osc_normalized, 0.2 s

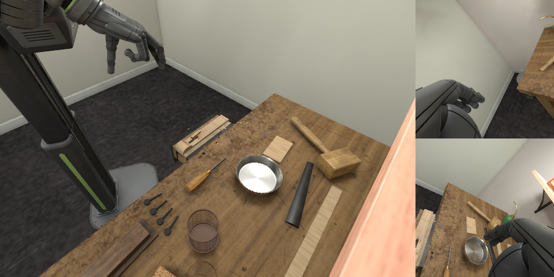R 284 -397 1304, 0 0 -100, 100 0 0, 81, tips 13 -10 103, 20 89 104, 5 90 105, -9 34 61, -18 32 58. L 439 -26 1468, 0 0 -100, -100 0 0, 81, tips 13 10 103, 18 -89 104, 3 -90 105, -11 -90 102, -24 -88 86. Camera 298 -830 1518, 22 65 -73, 95 -31 1

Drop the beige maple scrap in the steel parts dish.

[0.000, 0.000, 0.000, 0.000, 0.000, 0.000, -1.00, 0.000, 0.000, 0.000, 0.000, 0.000, 0.000, 0.000, 0.000, 0.000, 0.000, 0.000, -0.011, 0.004, -0.002, -0.012, 0.000, 0.000, 0.000, 0.000, 0.000, 0.000, -1.00, 0.000, 0.000, 0.000, 0.000, 0.000, 0.000, 0.000, 0.000, 0.000, 0.000, 0.000, 0.000, 0.000, 0.000, 0.000]
